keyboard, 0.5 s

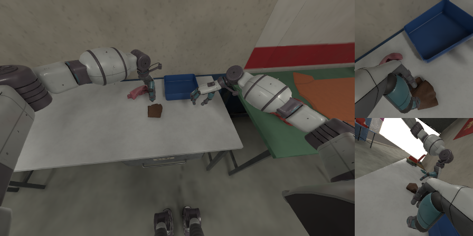R 139 565 527, -26 97 -1, -97 -26 1, 37, tips 22 29 153, 30 86 155, 6 87 154. L -167 572 573, 8 82 -56, 12 -57 -81, 29, tips 21 -33 153, 30 -82 154, 6 -83 154. Base. Head -6 54. Camera 1486, 0 81 58, 100 0 0

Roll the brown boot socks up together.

L> d2 r10 s27 i19 e1 j3
